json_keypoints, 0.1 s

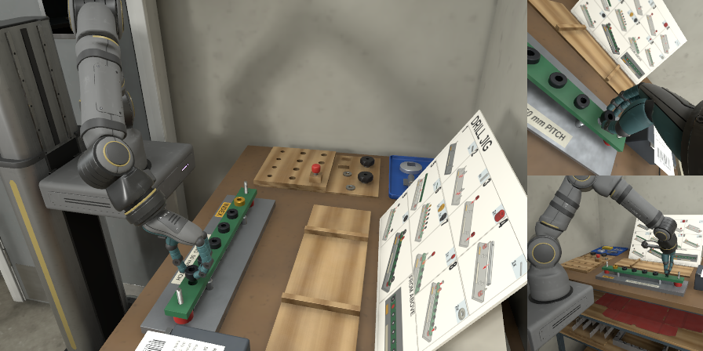R 396 -321 80, 1 0 -100, 100 -3 1, 16, tips 13 24 105, 20 53 105, 6 53 105. Base. Camera 666 -793 534, -25 84 -48, 96 26 -4
{"arm": {"points": [395.6, -320.3, 199.5, 378.2, -320.1, 79.4, 414.5, -321.2, 79.6], "thumb": [12.8, 24.2, 104.6], "index": [20.2, 53.5, 105.3], "middle": [5.5, 52.7, 105.2]}, "base": [0.0, 0.0, 0.000]}

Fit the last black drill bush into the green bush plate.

{"arm": {"points": [394.5, -319.9, 188.5, 385.2, -320.4, 68.4, 407.0, -321.1, 68.7], "thumb": [13.9, 40.3, 99.6], "index": [18.5, 45.6, 103.2], "middle": [5.1, 45.2, 102.2]}, "base": [-0.1, 0.1, 0.000]}
